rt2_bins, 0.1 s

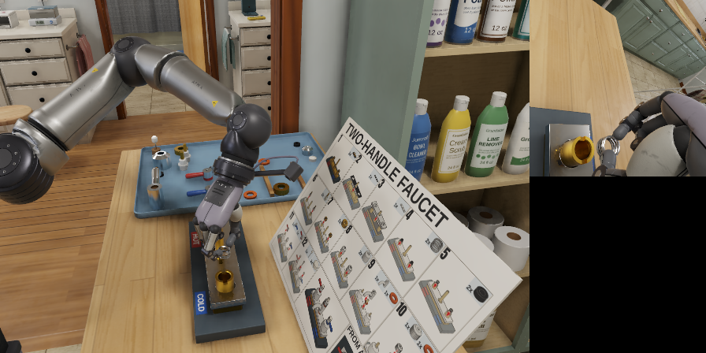R -99 -490 998, 1 0 -100, -72 69 0, 7, tips 15 24 91, 15 51 92, 5 37 54, -9 36 48. Base. Camera -623 -466 1438, 85 -15 -50, -18 -98 -1

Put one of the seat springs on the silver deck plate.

0 128 127 126 128 128 128 255 128 128 128 128 128 128 128 128 128 128 128 128 128 128 128
